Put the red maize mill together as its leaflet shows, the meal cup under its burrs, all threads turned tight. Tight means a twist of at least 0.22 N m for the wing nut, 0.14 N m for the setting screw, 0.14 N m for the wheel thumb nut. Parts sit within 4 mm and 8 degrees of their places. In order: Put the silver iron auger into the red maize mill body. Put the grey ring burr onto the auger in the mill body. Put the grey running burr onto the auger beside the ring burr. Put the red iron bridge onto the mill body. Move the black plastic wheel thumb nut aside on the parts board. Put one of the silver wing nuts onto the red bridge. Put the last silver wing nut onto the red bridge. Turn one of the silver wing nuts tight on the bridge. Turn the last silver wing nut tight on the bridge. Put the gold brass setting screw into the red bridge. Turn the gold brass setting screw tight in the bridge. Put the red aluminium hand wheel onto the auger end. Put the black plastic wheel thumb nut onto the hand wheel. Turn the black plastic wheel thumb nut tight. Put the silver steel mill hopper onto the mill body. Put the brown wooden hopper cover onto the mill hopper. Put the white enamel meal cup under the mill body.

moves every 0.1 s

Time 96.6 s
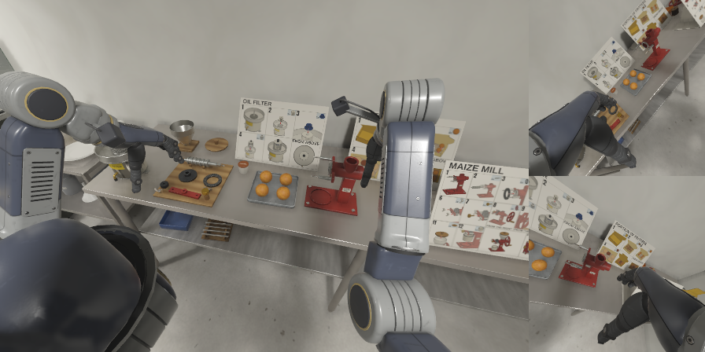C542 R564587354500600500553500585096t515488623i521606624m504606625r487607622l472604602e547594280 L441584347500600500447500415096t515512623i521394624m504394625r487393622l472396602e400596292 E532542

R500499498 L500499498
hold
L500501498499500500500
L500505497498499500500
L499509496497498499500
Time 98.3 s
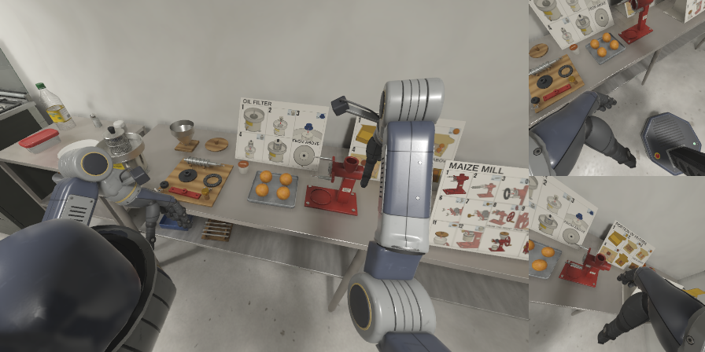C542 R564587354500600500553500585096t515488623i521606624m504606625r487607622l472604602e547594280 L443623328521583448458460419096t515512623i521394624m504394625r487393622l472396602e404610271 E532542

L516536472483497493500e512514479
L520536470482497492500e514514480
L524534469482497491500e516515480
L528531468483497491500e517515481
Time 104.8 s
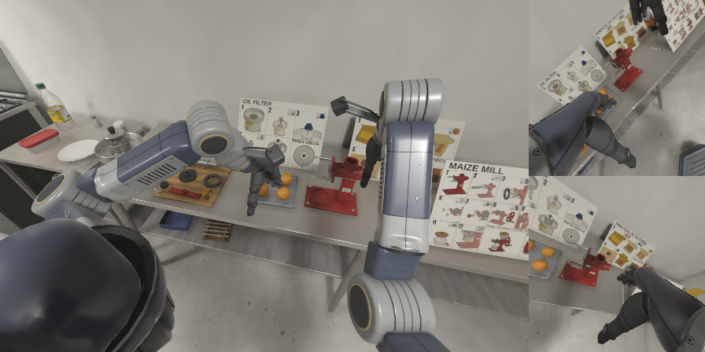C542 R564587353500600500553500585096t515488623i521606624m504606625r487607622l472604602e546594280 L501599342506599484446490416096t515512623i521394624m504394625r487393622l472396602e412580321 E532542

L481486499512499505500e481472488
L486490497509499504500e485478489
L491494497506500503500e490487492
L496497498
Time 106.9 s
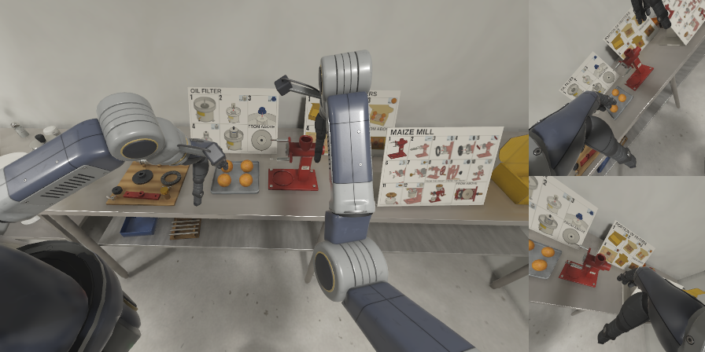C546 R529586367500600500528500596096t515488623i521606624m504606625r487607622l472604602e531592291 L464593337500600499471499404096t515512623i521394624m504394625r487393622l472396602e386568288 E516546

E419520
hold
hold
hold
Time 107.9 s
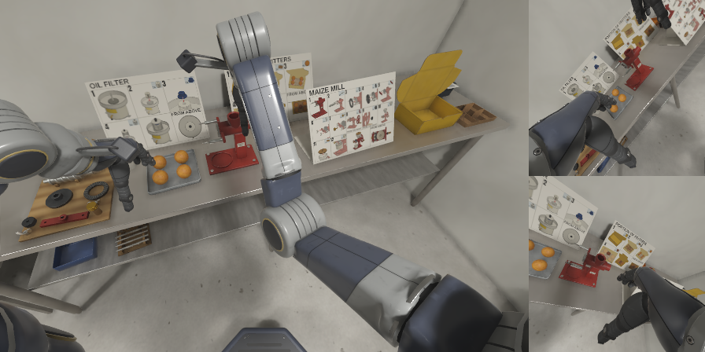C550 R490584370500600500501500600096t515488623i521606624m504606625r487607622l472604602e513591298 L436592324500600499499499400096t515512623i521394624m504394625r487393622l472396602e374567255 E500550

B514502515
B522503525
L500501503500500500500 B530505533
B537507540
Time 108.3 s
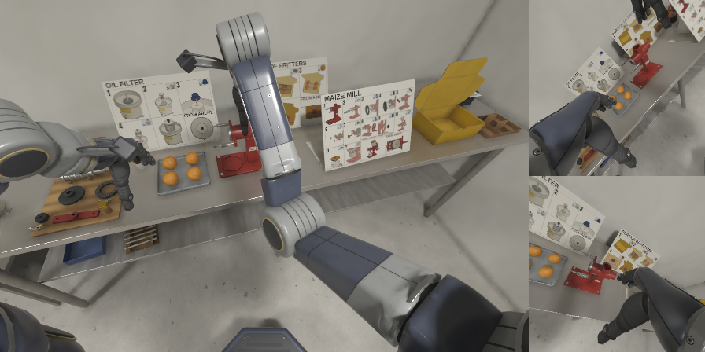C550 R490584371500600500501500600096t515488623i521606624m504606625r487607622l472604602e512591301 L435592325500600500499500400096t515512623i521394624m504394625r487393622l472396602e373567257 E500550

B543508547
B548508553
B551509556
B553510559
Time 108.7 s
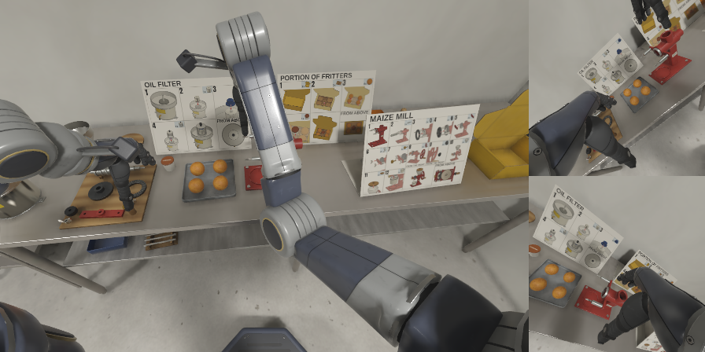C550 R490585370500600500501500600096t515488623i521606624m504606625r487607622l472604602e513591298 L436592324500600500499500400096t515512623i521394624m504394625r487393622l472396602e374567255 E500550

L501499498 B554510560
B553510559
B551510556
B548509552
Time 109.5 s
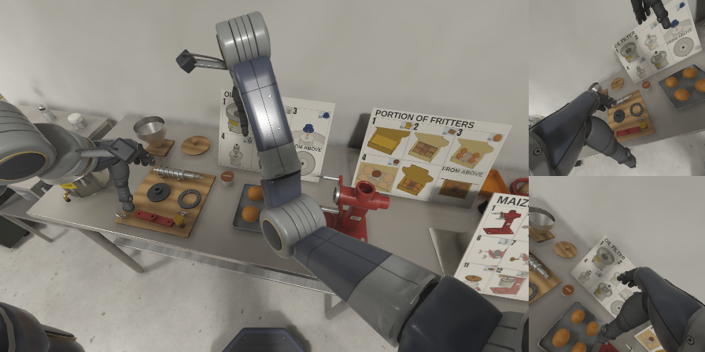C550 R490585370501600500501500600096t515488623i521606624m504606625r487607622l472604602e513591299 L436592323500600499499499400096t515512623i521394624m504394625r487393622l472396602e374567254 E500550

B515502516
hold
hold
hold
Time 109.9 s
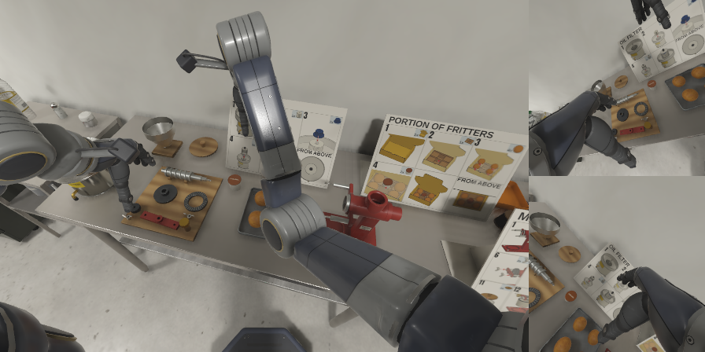C550 R490585369501600500501500600096t515488623i521606624m504606625r487607622l472604602e514591297 L436592323500600499499500400096t515512623i521394624m504394625r487393622l472396602e375567254 E500550

hold
hold
R501501502
hold
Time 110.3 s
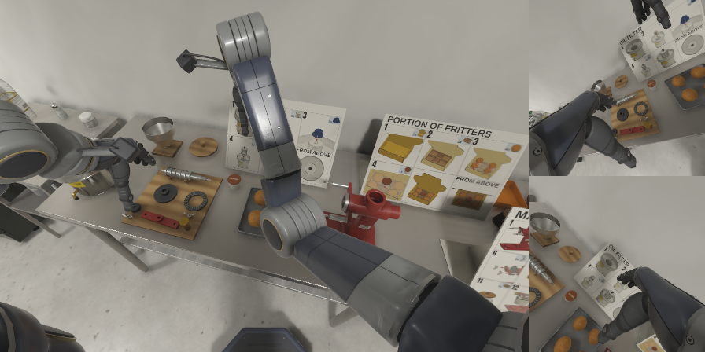C550 R490585370500600500501500600096t515488623i521606624m504606625r487607622l472604602e513591298 L436592324500600499499499400096t515512623i521394624m504394625r487393622l472396602e374567255 E500550

hold
hold
hold
L498509511t500497501i500503501m500503500r500503500l500502501
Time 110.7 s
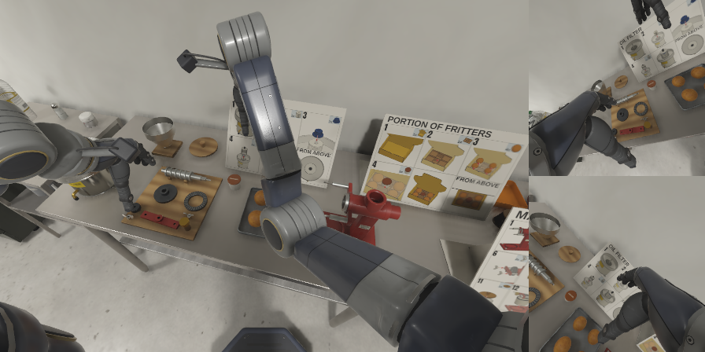C550 R490585370500600500501500600096t515488623i521606624m504606625r487607622l472604602e513591298 L436592324500600500499500400096t515512623i521394624m504394625r487393622l472396602e374567255 E500550

L494520525t500489501i500511501m500512500r500512500l500509504
L492528533500502500500t500488501i500511501m500512500r500512500
L491532538500503500500t500488500i500511500m500512500r500512500e505517511
L491533539501504500500t500489500i500511500m500512500r500511500l501507503e506516512
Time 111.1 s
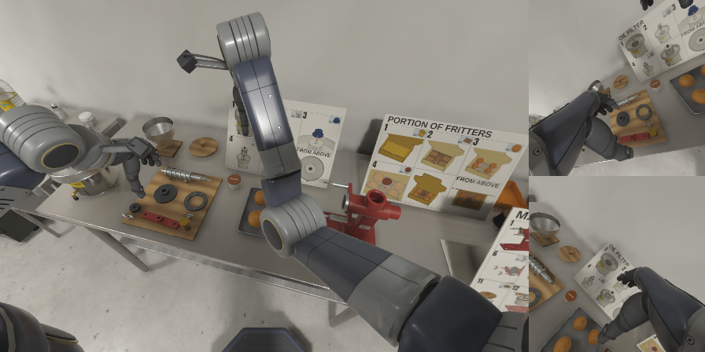C550 R490585370500600500501500600096t515488623i521606624m504606625r487607622l472604602e513591298 L432604338501600499497499400077t515499624i521407626m504407625r488407622l472404606e376574259 E500550

L491533539501505501500t500495500i500503500m500502500r500506500e507517514
L491534539501505501500t501480499i500510500m500506500r500505500l500507502e509517517
L492534540501505500500t500497500i500501500m500501500e510515519
L492534540501504500500t501483498i500510499m500508499e511514520
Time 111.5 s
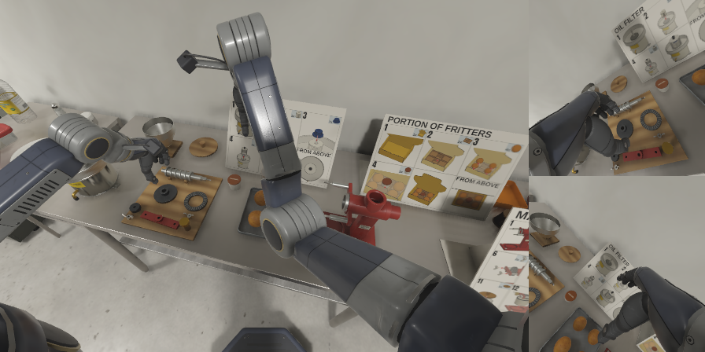C550 R490585370500600500501500600096t515488623i521606624m504606625r487607622l472604602e513591298 L428619356500600499489499401053t516484624i521417626m504414625r488415622l472413609e380580267 E500550

L491533540502504500500t499507500i500499500m500501500e512513521
L491533540502505500500i500498500
L491533540501505501500
L492533540501504501500t500504500
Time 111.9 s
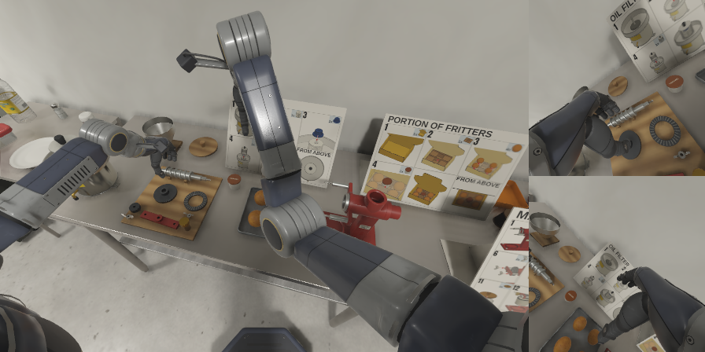C550 R490584370500600500501500600096t515488623i521606624m504606625r487607622l472604602e513591298 L424634373500600499482499402059t515490624i521416626m504416625r488415622l472413609e386585277 E500550

L492532540501504500500
L491533538502505500500e525507530
L491532535502504500500
L494527526
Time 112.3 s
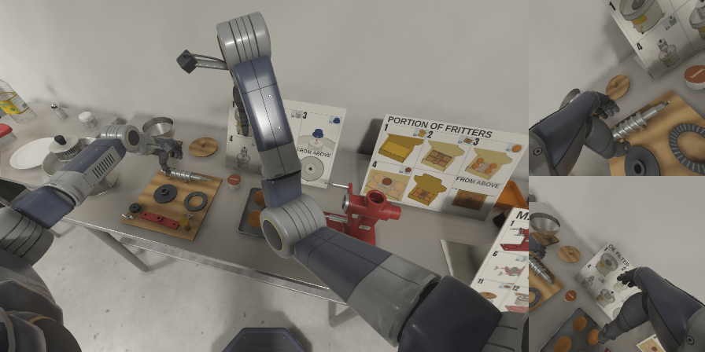C550 R490585370500600500501500600096t515488623i521606624m504606625r487607622l472604602e513591298 L420649390500600499476499403060t515491624i521416626m504416625r488415622l472413609e397589289 E500550

L497521515
L499511507
hold
hold
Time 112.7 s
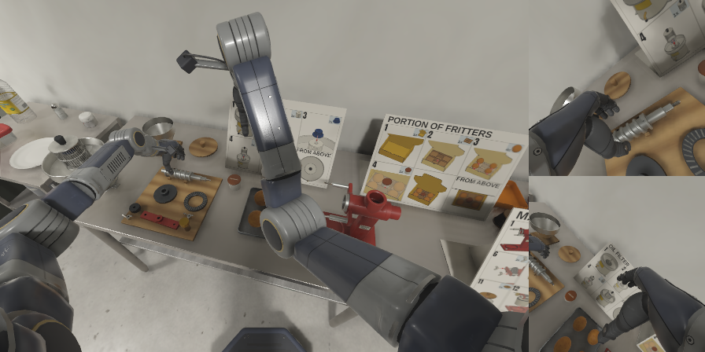C550 R490585370500600500501500600096t515488623i521606624m504606625r487607622l472604602e513591297 L419655395500600500475500403060t515491624i521416626m504416625r488415622l472413609e402591293 E500550

hold
L501509499
L501520499
L502526498500501500500
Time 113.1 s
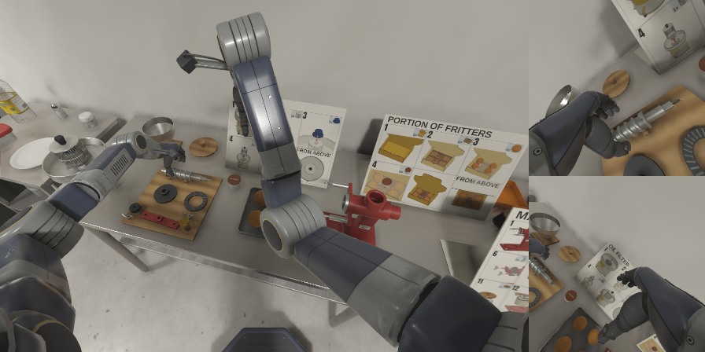C550 R490585370500600500501500600096t515488623i521606624m504606625r487607622l472604602e513591298 L419659395500600500476500403060t515491624i521416626m504416625r488415622l472413609e404593294 E500550

L502525498
L501521499
L501516498
L501508498
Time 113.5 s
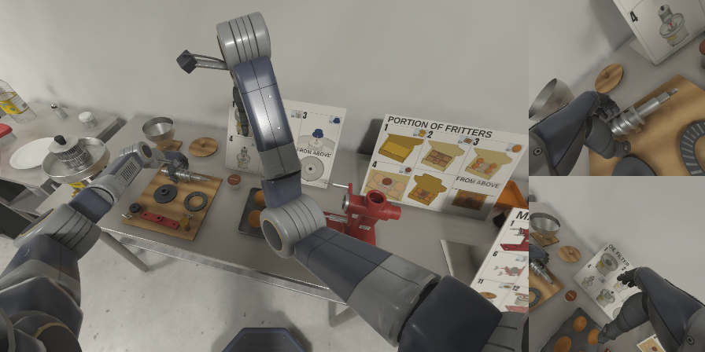C550 R490585370500600500501500600096t515488623i521606624m504606625r487607622l472604602e513591297 L419669395501600500475500403060t515491624i521416626m504416625r488415622l472413609e409597295 E500550

hold
hold
Lt500495500i500504500m500504500r500504500l500506500
Lt500488500i500511500m500512500r500512500l500513500
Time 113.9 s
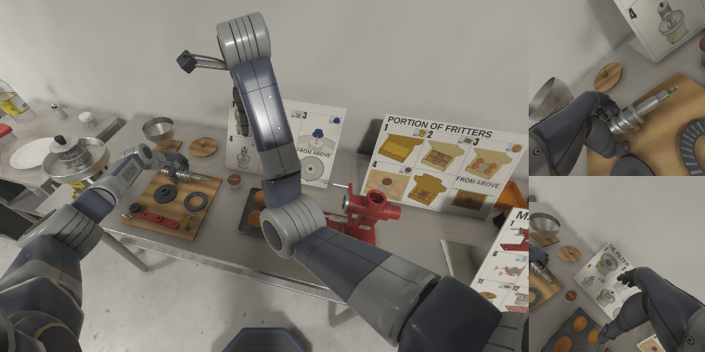C550 R490585370500600500501500600096t515488623i521606624m504606625r487607622l472604602e513591298 L419670395500600500475500403058t515490624i521417626m504416625r488416622l472415609e409597295 E500550

Lt500488500i500512500m500512500r500512500l500513500
Lt500489500i500512500m500512500r500512500l500513500
Lt500490500i500513500m500512500r500512500l501511500
Lt500499499i500501499m500500499r500505500l501503500
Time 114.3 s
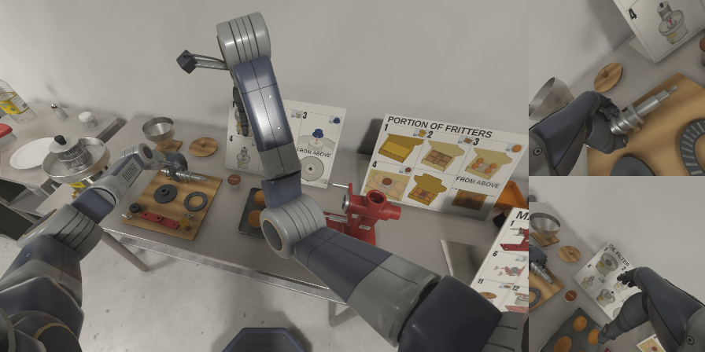C550 R490585370500600500501500600096t515488623i521606624m504606625r487607622l472604602e513591297 L419670395500600500475500403032t515479625i521432626m504432626r487431623l472432609e409597295 E500550

Lt502485496i500505498m500501498r500504499l501501500
Lt503470490i499512496m500504497r500504498
Lt504464486i499516494m500508497r501506498l500502500
Lt503466487i499517494
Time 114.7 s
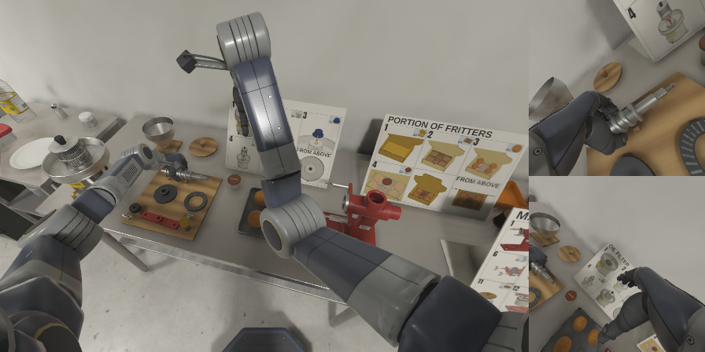C550 R490585370500600500501500600096t515488623i521606624m504606625r487607622l472604602e513591297 L419671395500600500474500403029t516475623i520431625m504431624r487431622l472431609e409597295 E500550

Lt503465487i500520494m501511497
L502497498i500521494l500503500
hold
R504500497 L502495498
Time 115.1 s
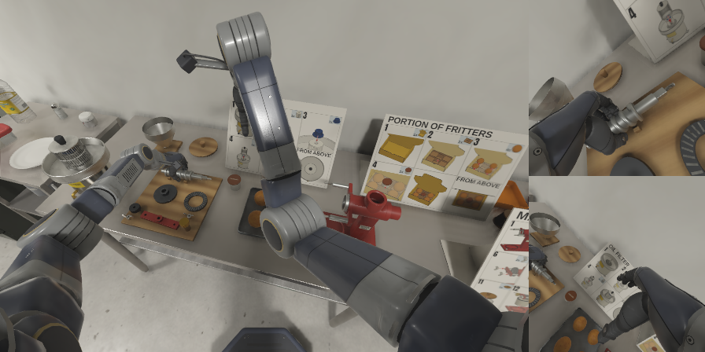C550 R490585370500600500501500600096t515488623i521606624m504606625r487607622l472604602e513591297 L419670395500600500474500403029t516475624i521432625m504432625r488431622l472432609e410597295 E500550

R516503491500502500500 L502483498
R530508484500504500500 L503469497e485487498
R541512479500505500500 L510460493t501465486l500503499
R547514476500505500500 L521458487
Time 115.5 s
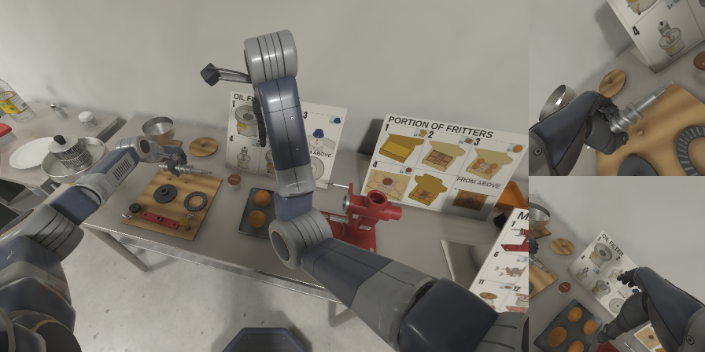C550 R501588364500600500505500600096t515488623i521606624m504606625r487607622l472604602e518599295 L421661393500600500475500403028t517475624i521432625m505432625r488432622l472433609e403593292 E500550

R550516477500505500500 L533464481
R550518479499506500500 L542473477
R550519480499506500500 L548480476e494495497
R550520480500506500500 L549482476e498496501
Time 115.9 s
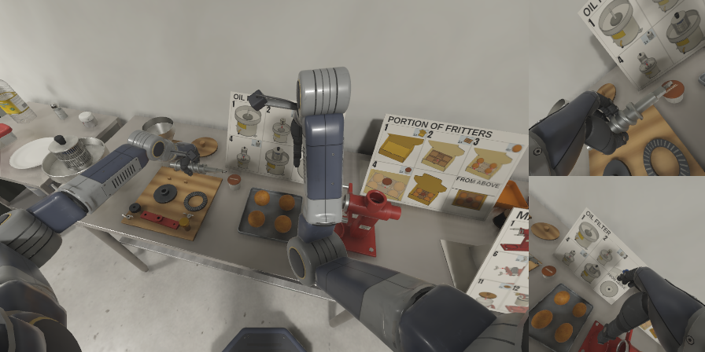C550 R525597354500600500515500599096t515488623i521606624m504606625r487607622l472604602e526610291 L440649383500600500475500403028t517475624i521432625m505433625r488432622l472434609e397591288 E500550

R550520480500506500500 L548484476t499465486l501501500e502498504
R549519480499505499500 L549486476e506500507
R549518480499505499500 L550487477e510501510
R550517480500506500500 L550488477e513501512
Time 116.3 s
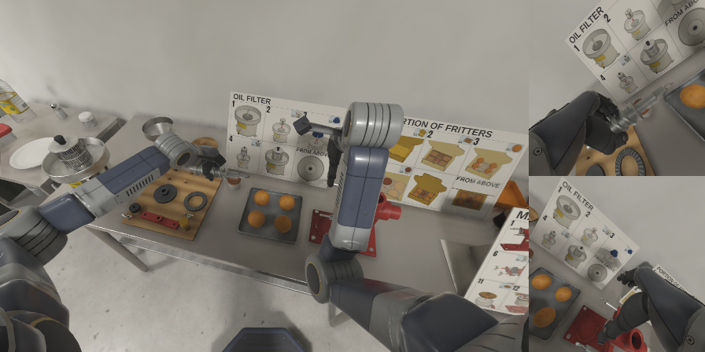C550 R543604347500600500522500598096t515488623i521606624m504606625r487607622l472604602e535619284 L458644375500600501475501403028t517476624i521432625m505433625r488432622l473433609e398591290 E500550

R550515479500506500500 L550489477e515501514
R549513477500506500500 L550489477e519501517
R549511475500505500500 L550489477e522501518
R548509473500505500500 L550488477t498465486e525500519
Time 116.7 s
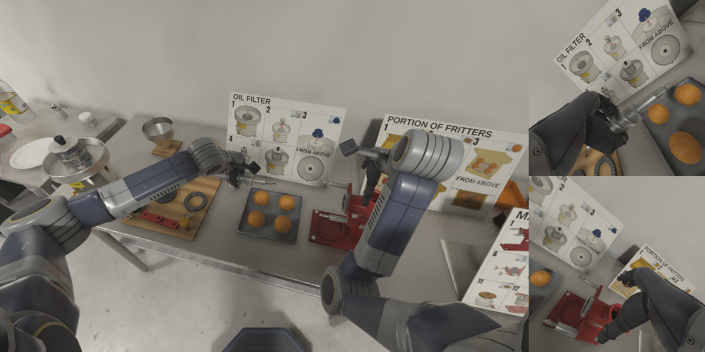C550 R567611336500600500531500595096t515488623i521606624m504606625r487607622l472604602e543625277 L482640364500600500475500403028t517475624i521432625m505433625r488432622l472433609e406592296 E500550

R547507471499506499500 L549489477e527499520
R547505470499506499500 L549489477e529499519
R545503470500506500500 L549489478e534498519
R542502471500505500500 L549489478500501500500e537497518
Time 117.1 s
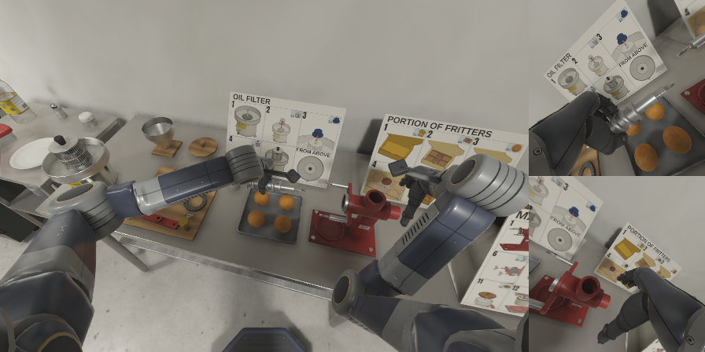C550 R587614323500600500540500592096t515488623i521606624m504606625r487607622l472604602e549627274 L504637354500600500475500403028t516475624i521432625m505432625r488432622l472433609e419592305 E500550

R533502476500504500500 L548491479e539498516
R523501483500503500500 L546493482e539496514
R512500491 L537494487e533496510
L525496491e524497506
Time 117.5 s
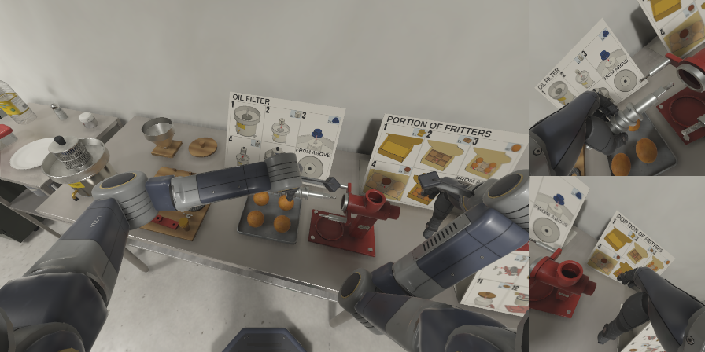C550 R595614318500600500543500591096t515488623i521606624m504606625r487607622l472604602e552627275 L520635348500600500474500403028t516475624i521432625m505432625r488432622l472433609e435590311 E500550

L512497495e512498503
Le503499501
Lt498465486r500506498
hold
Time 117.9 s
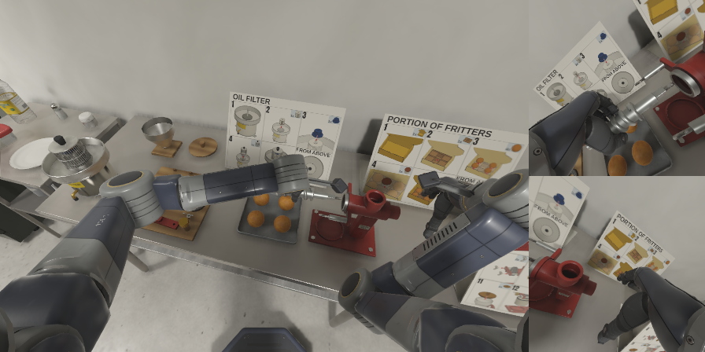C550 R596614318500600500543500590096t515488623i521606624m504606625r487607622l472604602e553627275 L524635347500600500474500403028t516476624i521432625m505432625r488432622l472433609e438590311 E500550

hold
hold
R499499498 L498497499
hold
hold
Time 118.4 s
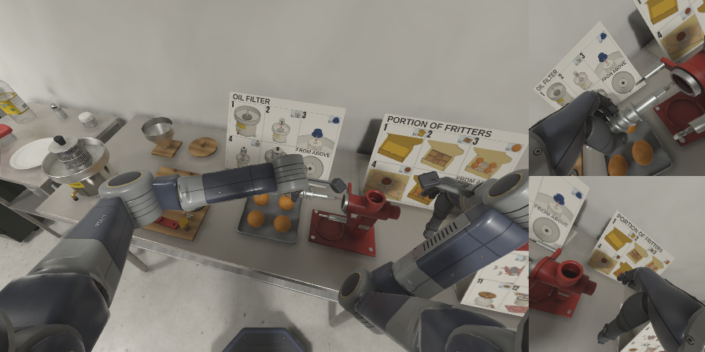C550 R595614318500600500543500590096t515488623i521606624m504606625r487607622l472604602e552627275 L523635347500600500474500403028t516475624i521432625m505432625r487432622l472433609e438590311 E500550

R499499498
Lt497466487
hold
L505498497500501499500
L517498493500504499500
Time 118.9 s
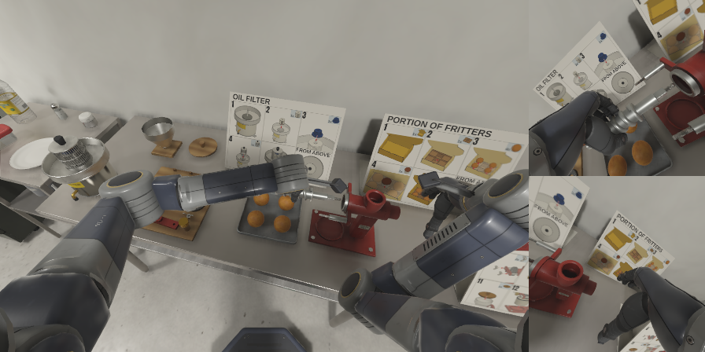C550 R595614318500600500543500590096t515488623i521606624m504606625r487607622l472604602e552627275 L524635347500600500474500403028t515476624i521433625m505433625r487432622l472432609e438590311 E500550

L529498490500505499500
L536498489500504499500e530495504
L535498489e531493503
L530497490e529495501
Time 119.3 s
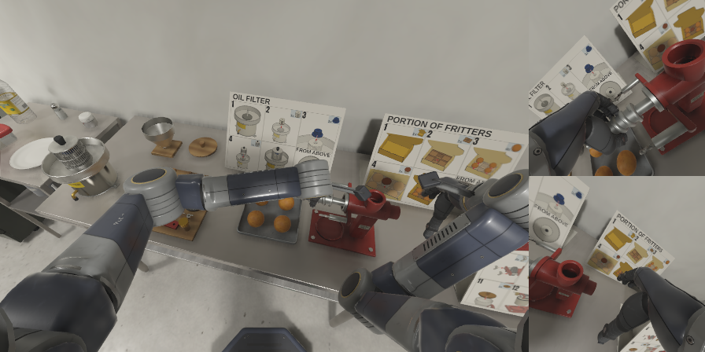C550 R595614318500600500543500590096t515488623i521606624m504606625r487607622l472604602e552627275 L538636343501600500468500405028t515476624i521433625m505433625r487432622l472432609e450589312 E500550

L525497492e525496500
L521497493e522496499
L518496494e519497498
L518497493e518497498
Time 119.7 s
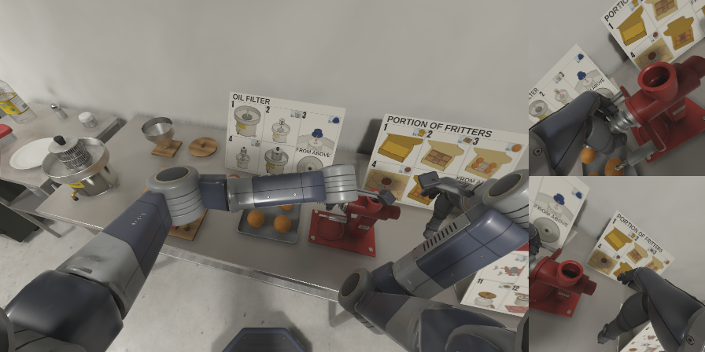C550 R595614318500600500543500590096t515488623i521606624m504606625r487607622l472604602e552627275 L549636340501600500468500405028t514476624i521433625m505432625r487432622l472432609e460588311 E500550

L513497494e513498498
Le506498499
L499497498
hold
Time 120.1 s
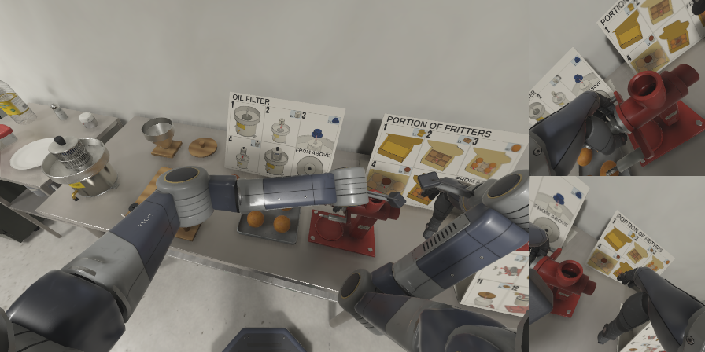C550 R595614318500600500543500590096t515488623i521606624m504606625r487607622l472604602e552628274 L552636339501600500469500405028t514476624i521433625m505432625r487432622l472432609e464587311 E500550

hold
L499499498500501500500t499482495i500510497m500505498r501503499l500501500
Lt500501500i500501500m500501500r500501500l500500501
Lt500501500i500498500m500499500r500499500l500498500
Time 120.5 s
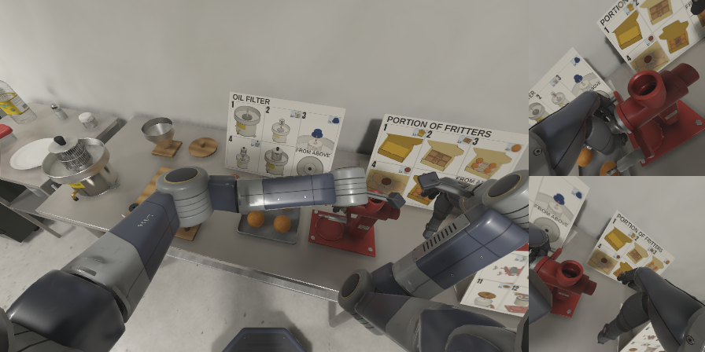C550 R595614318500600500543500590096t515488623i521606624m504606625r487607622l472604602e552628274 L552636339501600500468500405030t515477624i521432625m504432625r487431622l472432609e464587311 E500550

Lt499502500i500497500m500497500r500497500l500497500
Lt499503500i500497500m500496500r500496500l500496499
Lt500507500i500493500m500492500r500493500l500490500
Lt500507500i500491500m500492500r500493500l501490500
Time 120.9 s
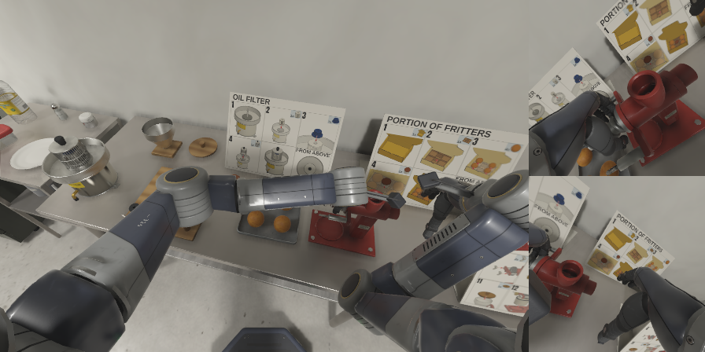C550 R595614318500600500543500590096t515488623i521606624m504606625r487607622l472604602e552628275 L552636339501600500468500405040t514481624i521427626m504426625r487426622l472426609e464587311 E500550

Lt501504500m500495500
Li500498500
Li500501500m500497500
L493499502500499500500
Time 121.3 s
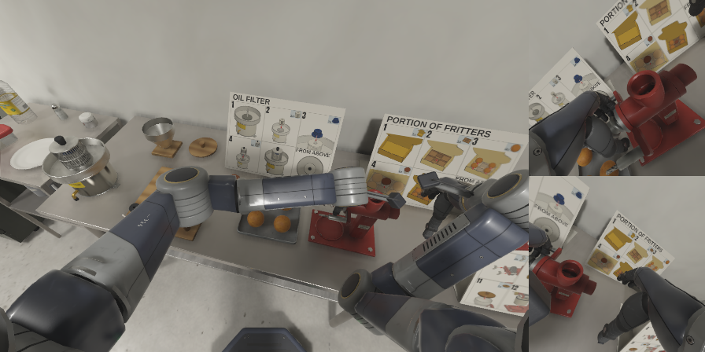C550 R595614318500600500543500590096t515488623i521606624m504606625r487607622l472604602e552628275 L552636339501600500468500405048t515485624i521421626m504424625r487421622l473419609e464587311 E500550

L482498505500498500500
L471498508500497501500m499496501
L465498509500496501500e473501504
L468498507500496501500m500499500
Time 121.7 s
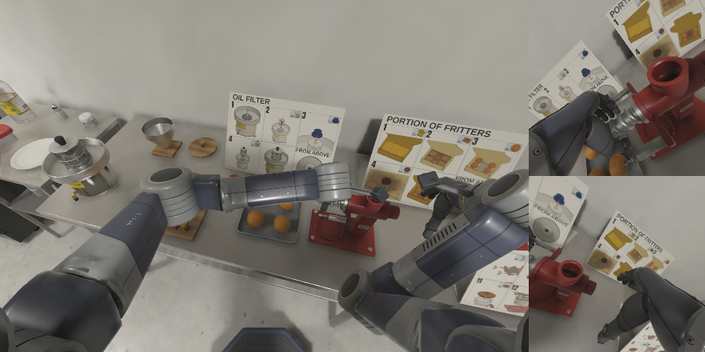C550 R595614318500600500543500590096t515488623i521606624m504606625r487607622l472604602e552628275 L544635342501600500471500404049t515485624i521421626m504420626r487421622l473419609e455588312 E500550

L475498505m500501500
L485499502500499500500m500502500
L493499500
hold
